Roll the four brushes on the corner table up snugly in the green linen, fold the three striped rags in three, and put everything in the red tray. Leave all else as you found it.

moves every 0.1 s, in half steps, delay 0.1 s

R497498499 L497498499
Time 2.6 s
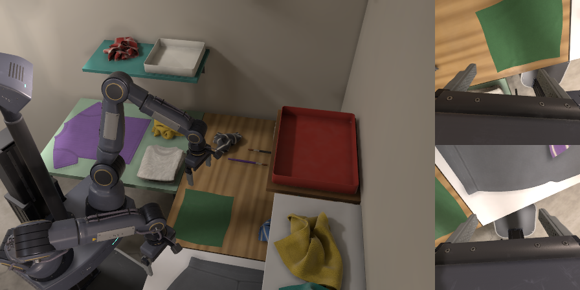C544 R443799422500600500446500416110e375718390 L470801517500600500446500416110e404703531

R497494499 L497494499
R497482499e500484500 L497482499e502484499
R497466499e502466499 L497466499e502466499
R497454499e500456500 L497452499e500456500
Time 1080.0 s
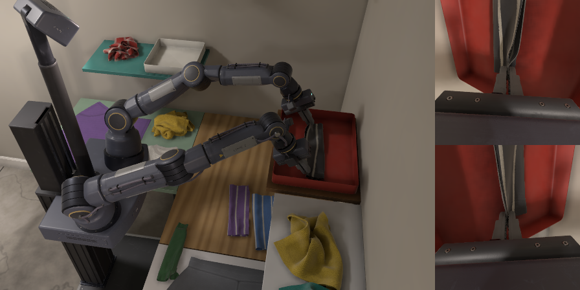C544 R563748474555584499582446483004e458720453 L575746531553584489418554517003e469711558

R488498500501500502500 L485500502
R488498500 L483502503
R488500500501500502500 L483502503501500502500
R488502500501500502500 L485502502
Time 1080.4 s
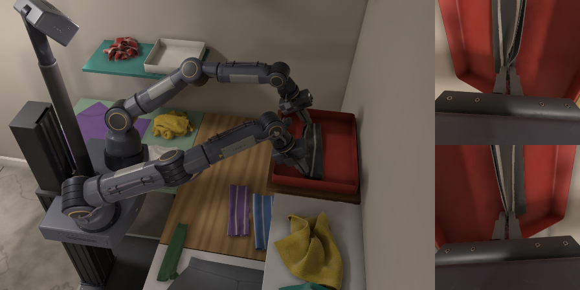C544 R562748474554584499583447483004e458719451 L573746532553584489418554518003e467708561

R490502499 L488502500502500503500
R490500499502500503500 L490504499500500504500
R490500499501500506500 L492506498500500504500
R491502501 L493506500500500504500
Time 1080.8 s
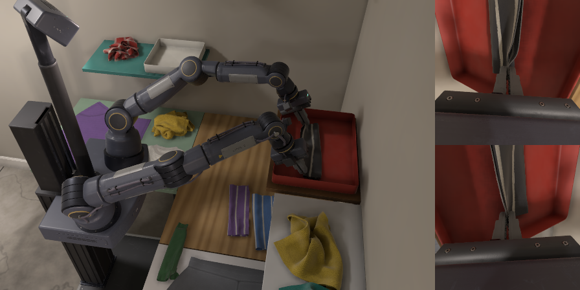C544 R561748474552585500584449482004e458718450 L571747532550586489416552518003e467708561

hold
hold
hold
L496498500
R495498499500500500510 L496498500500500500510
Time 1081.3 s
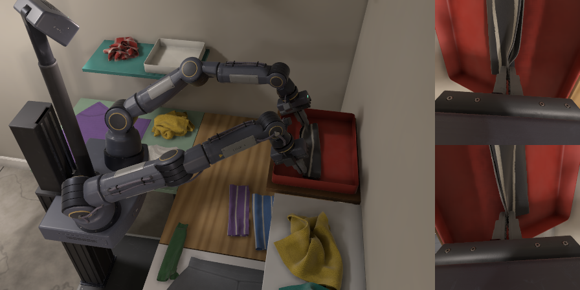C544 R561748475551586500585450482004e458719452 L571748532549586489415550518003e467708561

R493498500500500500506 L496498500501500502506
R493496500500500500513 L495498499501500502513
R493496497 L495496499501500502500
hold
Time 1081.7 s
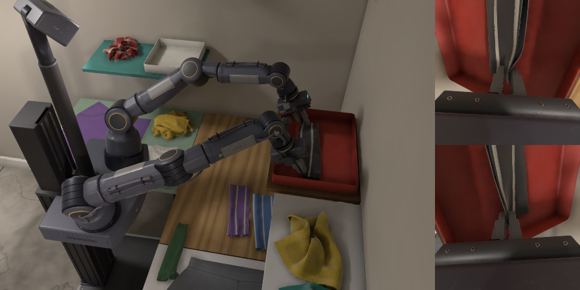C544 R560748475551586500585450482012e458718452 L570748532548587489415549518013e467708561

L495498499
R495498499
R492498498501500502500 L494498501501500502500
R488498500500500504500 L491498501502500503500
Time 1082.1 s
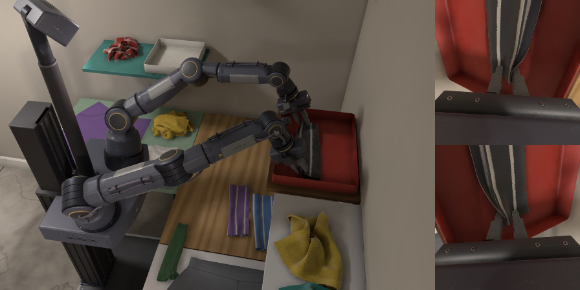C544 R560748475551586500585450482017e458718451 L570748532548587490415549518016e467708560

R485500502501500506500 L488498500500500504500
R483500503501500506500 L484500500500500504500
R479500501501500506500 L479500504501500506500e500502507
R476500503 L476500503e500500512
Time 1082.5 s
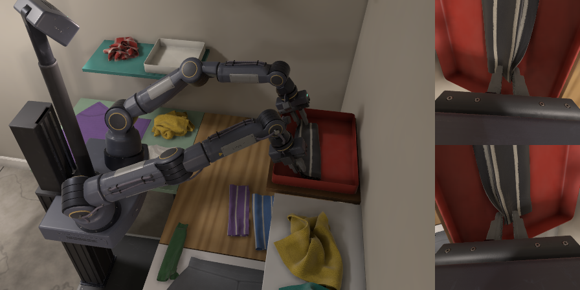C544 R558748475547588500587454482017e458718453 L568748532545589490413546519016e467708560

R475500501502500503500 L479498504502498503500
R475498501501500506500 L478498502500500504500
R478498502501500506500 L479498504500500504500
R479500504501500506500 L481500504500500504500
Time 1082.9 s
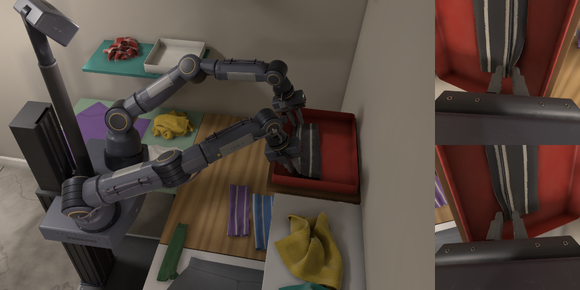C544 R554748476544590501589457481017e457716449 L564748533542591491411543519016e466707563

R482500501 L484500500501500506500
R487498501502500503503 L486498499500500504503
R488492500 L490492499501500502500
R488484500 L493482500
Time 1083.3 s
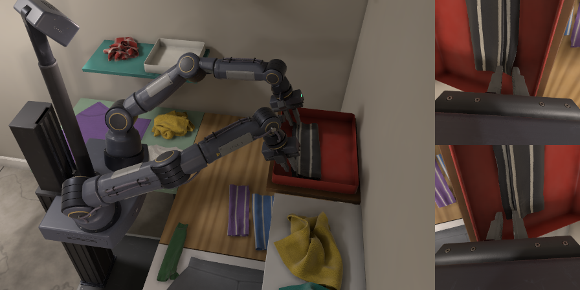C544 R551748477541591502590460481017e456715447 L561748534539592492410539519016e465706564

R491476501499500498500 L495474499501500497500
R495468499498500497505 L496468500500500496500
R496466498499500494500 L497466499499500494500
R498466497499500491500 L501466497498500492504
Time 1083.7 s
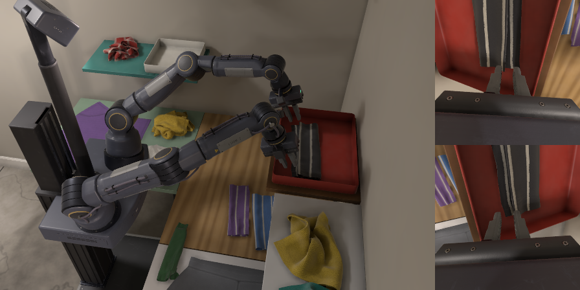C544 R550743477542591501589459481022e455713448 L561742534540591492411541519019e464704564

R500466496499500491500 L505466497498500492500
R502466496498500492503 L508466498498500489500
R502468499497500490500 L510466497498500489500
R500472500499500491500 L505470497499500491500
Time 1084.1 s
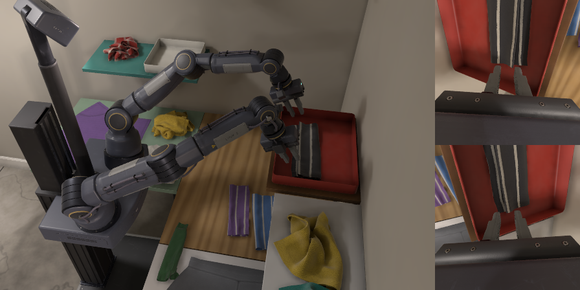C544 R551736476548588500586453482025e454710449 L563736534546588490414547518023e463702563

R498484497 L501484497
R499494498501500497500 L499494498
L499498498499500498500
L497498499
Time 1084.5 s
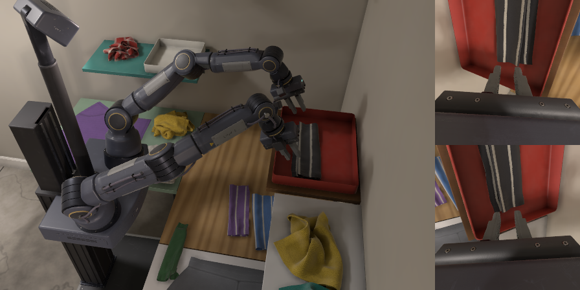C544 R552733477551586500585450482025e453709448 L564733533549587490415550518023e462701562

hold
R495498499
hold
R499504498 L495504496501500502505
